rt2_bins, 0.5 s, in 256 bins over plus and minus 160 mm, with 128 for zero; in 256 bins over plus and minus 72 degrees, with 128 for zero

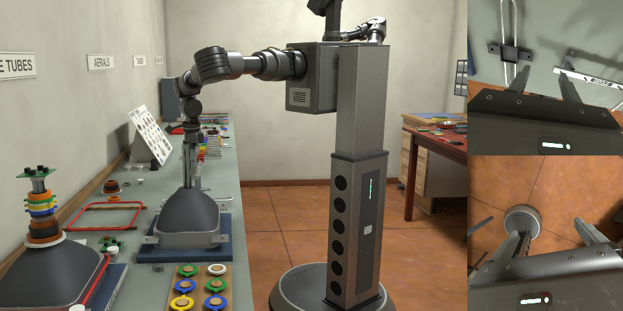R 397 -357 312, 0 -1 -100, 11 -99 1, 110. L 179 588 135, 0 0 -100, 86 -51 0, 58. Base. Camera -1158 1313 516, 80 -55 -23, -57 -82 -2

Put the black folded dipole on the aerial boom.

0 128 128 128 128 128 128 0 59 157 100 128 128 130 121 128 128 128
